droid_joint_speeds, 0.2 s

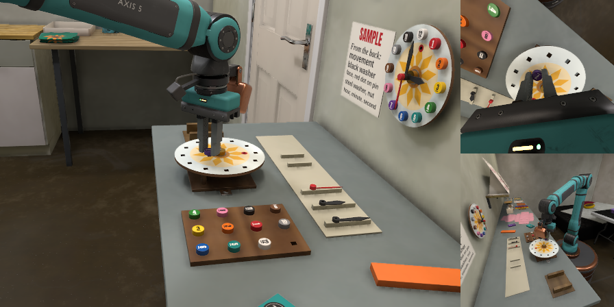R joints -26 -10 117 0 72 -14, 498 207 85, 1 0 -100, -63 78 -1, 19. Base. Camera 288 -531 414, 30 86 -41, 95 -31 5

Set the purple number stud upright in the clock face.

[-0.37, 0.07, -0.05, 0.00, -0.02, 0.37, 0.90, 0.000, 0.000, 0.00]
